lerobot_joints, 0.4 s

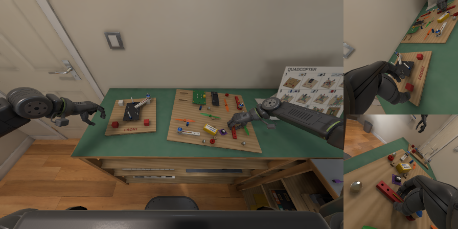R joints 75 66 -99 77 132 -59 -90, 486 -349 21, 0 3 -100, 14 99 3, 14, tips 13 28 104, 20 54 105, 5 54 104, -8 35 49, -18 34 44. L joints 116 92 -117 125 86 -52 5, 429 319 172, 0 -1 -100, -86 50 0, 32, tips 13 -17 104, 20 -62 105, 6 -62 105, -9 -34 55, -18 -33 50. Torso joints 758. Base. Head 0 50. Camera 130 0 564, 64 0 -77, 0 -100 0
{"right_j1.pos": 74.8, "right_j2.pos": 65.9, "right_j3.pos": -99.0, "right_j4.pos": 77.2, "right_j5.pos": 131.9, "right_j6.pos": -59.2, "right_j7.pos": -90.2, "right_grip.pos": 17, "right_thumb_x.pos": 13.0, "right_thumb_y.pos": 27.6, "right_thumb_z.pos": 103.7, "right_index_x.pos": 19.8, "right_index_y.pos": 54.1, "right_index_z.pos": 104.8, "right_middle_x.pos": 4.9, "right_middle_y.pos": 53.6, "right_middle_z.pos": 104.3, "right_ring_x.pos": -8.4, "right_ring_y.pos": 34.9, "right_ring_z.pos": 48.6, "right_little_x.pos": -18.0, "right_little_y.pos": 33.7, "right_little_z.pos": 44.0, "left_j1.pos": 115.7, "left_j2.pos": 91.7, "left_j3.pos": -117.1, "left_j4.pos": 125.3, "left_j5.pos": 86.2, "left_j6.pos": -52.2, "left_j7.pos": 4.6, "left_grip.pos": 40, "left_thumb_x.pos": 12.5, "left_thumb_y.pos": -16.8, "left_thumb_z.pos": 104.3, "left_index_x.pos": 20.3, "left_index_y.pos": -61.6, "left_index_z.pos": 105.3, "left_middle_x.pos": 5.5, "left_middle_y.pos": -62.0, "left_middle_z.pos": 105.2, "left_ring_x.pos": -8.6, "left_ring_y.pos": -33.7, "left_ring_z.pos": 55.4, "left_little_x.pos": -18.2, "left_little_y.pos": -32.9, "left_little_z.pos": 50.1, "t1.pos": 757.9, "forward.pos": 0.0, "left.pos": 0.0, "turn_left.pos": 0.0, "pan.pos": 0.1, "tilt.pos": 49.9}

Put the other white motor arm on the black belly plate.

{"right_j1.pos": 78.7, "right_j2.pos": 68.4, "right_j3.pos": -97.6, "right_j4.pos": 80.8, "right_j5.pos": 129.8, "right_j6.pos": -62.5, "right_j7.pos": -85.5, "right_grip.pos": 0, "right_thumb_x.pos": 13.5, "right_thumb_y.pos": 37.7, "right_thumb_z.pos": 100.4, "right_index_x.pos": 19.0, "right_index_y.pos": 48.6, "right_index_z.pos": 103.0, "right_middle_x.pos": 4.7, "right_middle_y.pos": 48.0, "right_middle_z.pos": 102.3, "right_ring_x.pos": -8.4, "right_ring_y.pos": 35.7, "right_ring_z.pos": 46.8, "right_little_x.pos": -18.1, "right_little_y.pos": 34.8, "right_little_z.pos": 43.2, "left_j1.pos": 112.8, "left_j2.pos": 81.8, "left_j3.pos": -116.7, "left_j4.pos": 131.9, "left_j5.pos": 72.1, "left_j6.pos": -50.8, "left_j7.pos": 29.8, "left_grip.pos": 34, "left_thumb_x.pos": 12.6, "left_thumb_y.pos": -18.4, "left_thumb_z.pos": 104.4, "left_index_x.pos": 19.8, "left_index_y.pos": -60.9, "left_index_z.pos": 105.3, "left_middle_x.pos": 4.5, "left_middle_y.pos": -60.8, "left_middle_z.pos": 105.1, "left_ring_x.pos": -8.7, "left_ring_y.pos": -33.8, "left_ring_z.pos": 54.6, "left_little_x.pos": -17.2, "left_little_y.pos": -32.9, "left_little_z.pos": 50.1, "t1.pos": 758.0, "forward.pos": 0.1, "left.pos": 0.1, "turn_left.pos": 0.0, "pan.pos": 0.1, "tilt.pos": 49.9}
